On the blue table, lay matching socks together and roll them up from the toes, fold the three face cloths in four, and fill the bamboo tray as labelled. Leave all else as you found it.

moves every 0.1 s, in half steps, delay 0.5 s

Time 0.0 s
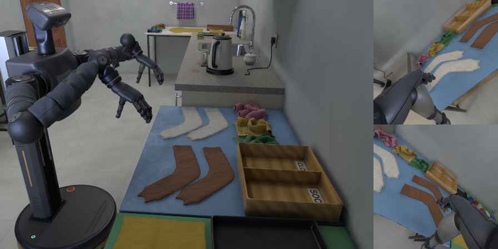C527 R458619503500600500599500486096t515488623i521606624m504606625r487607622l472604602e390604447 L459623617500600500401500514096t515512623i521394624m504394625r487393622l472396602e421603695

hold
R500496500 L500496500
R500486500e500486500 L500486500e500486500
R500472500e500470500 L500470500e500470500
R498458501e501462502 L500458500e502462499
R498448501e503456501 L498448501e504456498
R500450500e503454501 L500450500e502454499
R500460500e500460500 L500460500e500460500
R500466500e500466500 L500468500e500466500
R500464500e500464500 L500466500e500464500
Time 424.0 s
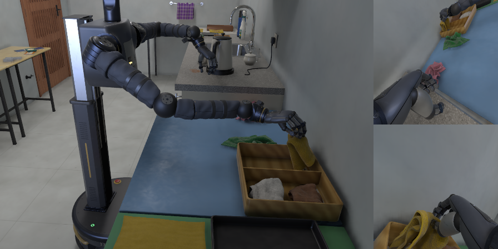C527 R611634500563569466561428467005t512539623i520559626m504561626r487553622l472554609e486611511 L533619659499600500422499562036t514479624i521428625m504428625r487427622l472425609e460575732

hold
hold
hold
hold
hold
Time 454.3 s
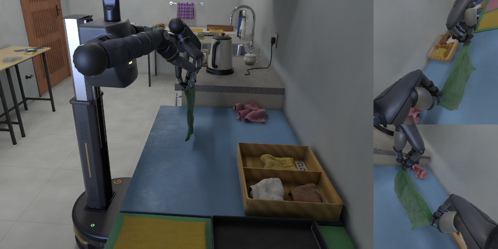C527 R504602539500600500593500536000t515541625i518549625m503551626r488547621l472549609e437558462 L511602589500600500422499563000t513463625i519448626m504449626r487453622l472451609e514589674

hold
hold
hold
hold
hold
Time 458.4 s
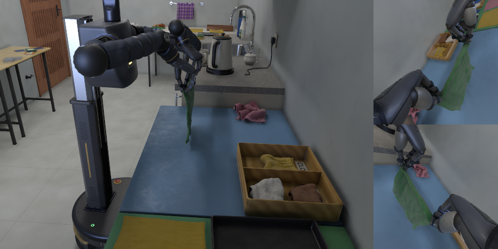C527 R503606539497600499593503537000t515541625i518549625m503551626r488547621l472549609e439558462 L510606589498600502422497563000t513463625i519448626m504449626r487453622l472451609e514588676

R547510492 L548510493
R547512492 L548512493
R543516492 L544516493499500498500
R537522493501500497500 L538522496498500496500
R533526494 L534526496496500497500
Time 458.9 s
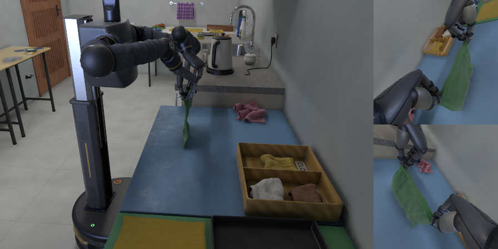C527 R506613538492600497593508537000t515541625i518549625m503551626r488547621l472549609e444558463 L514613589493600506422491562000t513463625i519448626m504449626r487453622l472451609e513591676

R533528494500500496500 L532528497496500497500e491526505
R531530495 L534530496e492526502
R530532493501500497500 L533532494498500496500
R530532493503500496500 L531530495
R529530494502500495500e513506504 L529530496498500496500
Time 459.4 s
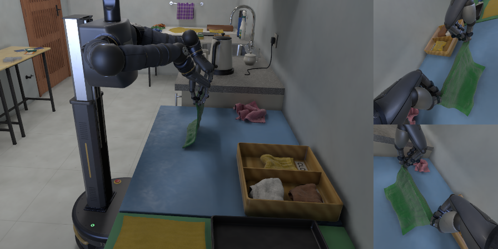C527 R519619536493600497593508537000t515541625i518549625m503551626r488547621l472549609e450559465 L526619587494600505422492562000t513463625i519448626m504449626r487453622l472451609e512593677

R529530494502500495500 L528532497497500495500
R527532495 L529534499
R527534495500500496500 L529534499496500497500
R527532495502500495500 L528532497495500496500
R521526496 L521526496
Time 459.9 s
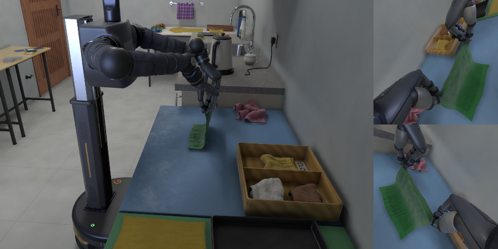C527 R528627535496600499593504537000t515541625i518549625m503551626r488547621l472549609e455562467 L535627586496600503422495562000t513463625i519448626m504449626r487453622l472451609e511599677

R514518497501500497500 L514518497
R506510499 L506510499
hold
hold
hold
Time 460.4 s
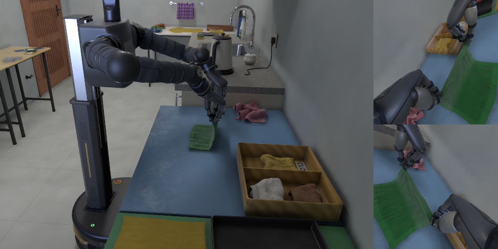C527 R535636534499600500593501537000t515541625i518549625m503551626r488547621l472549609e459565469 L543636585500600501422499562000t513462625i519448626m504449626r487453622l472451609e509603678

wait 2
R499502498 L498502501
R497508499 L496508502
R494516501500502500500 L494516501499500498500
R490524503 L490524503
R486530503 L484530504
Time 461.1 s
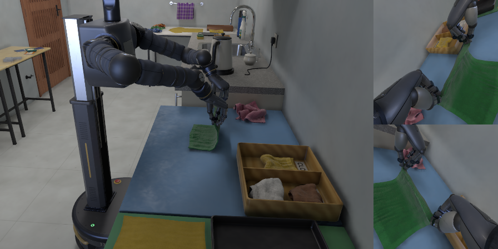C527 R536637534500600500593500537000t515541625i518549625m503551626r488547621l472549609e460566469 L544637584500600500422500562000t513462625i519448626m504449626r487453622l472451609e508603678

R483532502 L482532505
R480532501 L479530504
R479528502e494510496 L475530504
R475526504e495506496 L473528505
R475526504 L473526505
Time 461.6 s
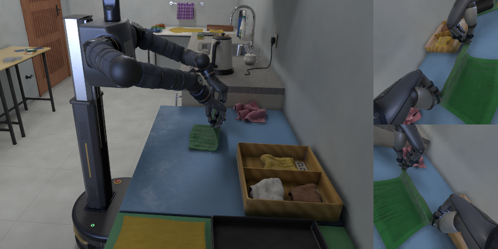C527 R533643534500600500593500537000t515541625i518549625m503551626r488547621l472549609e459569468 L541643585500600500422500562000t513462625i519448626m504449626r487453622l472451609e507606679

R473526505 L474524506
R472526503 L471526506
R475526504 L471526506
R475526504 L471526506
R475526504 L473526505
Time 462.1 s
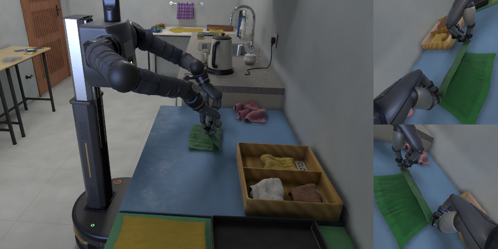C527 R527651535500600500593500537000t515541625i518549625m503551626r488547621l472549609e458572468 L534651586501600500422501562000t513462625i519448626m504449626r487453622l472451609e503611681

R475526504 L473528505e488510508
R475528504 L473528505
R477530503 L475528504
R479528502 L478530505
R483522502 L484524504
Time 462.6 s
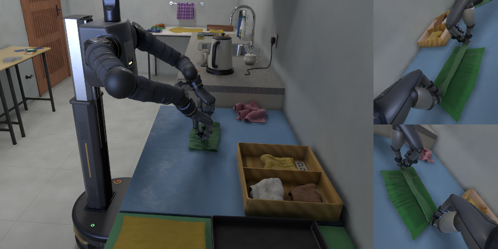C527 R520658536500600500593500537000t515541625i518549625m503551626r488547621l472549609e455577467 L526658587501600500422501562000t513462625i519448626m504449626r487453622l472451609e499616683

R489518501 L488518504
R494510501
hold
L500500500
hold
